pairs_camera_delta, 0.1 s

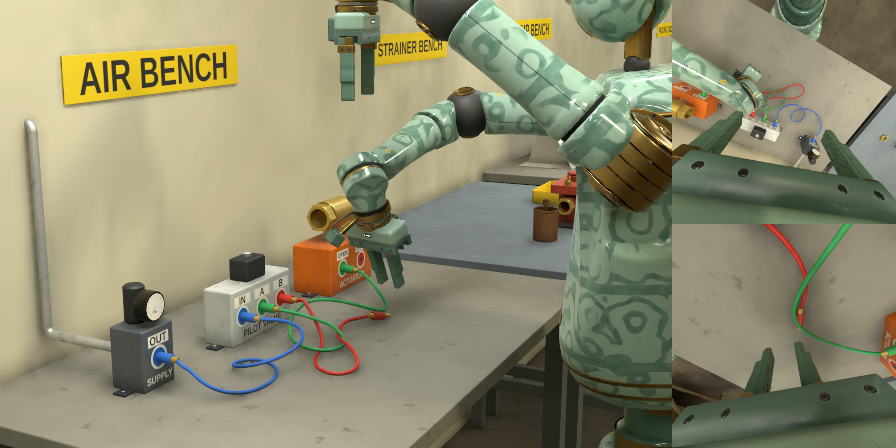R 98 99 1794, 26 85 45, -71 -15 68, 29. L 35 -213 1570, 1 98 21, -28 21 -94, 110. Base. Camera 1434, -1 -98 -22

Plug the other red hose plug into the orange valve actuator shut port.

R: position x=-4 y=+21 z=-7 rotation rx=+0.1 ry=+7.2 rz=+2.1 | L: position x=+0 y=+0 z=+0 | base forward=+0 left=+0 turn_left=+0.0
